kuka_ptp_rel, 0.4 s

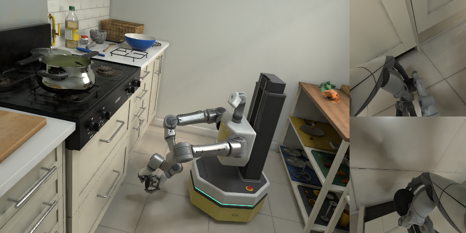R joints 84 11 -121 100 19 -71 9, 590 84 156, 90 -33 -29, 2 69 -72, 76, tips 11 2 133, 26 95 135, 7 95 135, -11 45 62. L joints 89 44 -121 109 45 -33 103, 598 83 167, -29 -11 -95, -94 22 26, 0, tips 17 -36 122, 21 -54 123, 7 -48 68, -11 -47 60. Torso joints 75. Base. Camera 708 1719 1408, -13 -91 -40, -99 7 15

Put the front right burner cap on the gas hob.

R: PTP_REL {A1 0.03, A2 0.00, A3 -0.11, A4 0.06, A5 -0.04, A6 -0.01, A7 0.13}
R: GRIP(61.6)
L: PTP_REL {A1 -0.36, A2 0.14, A3 0.41, A4 -0.01, A5 0.07, A6 -0.27, A7 -0.39}
SET_torso({t1 10.4})
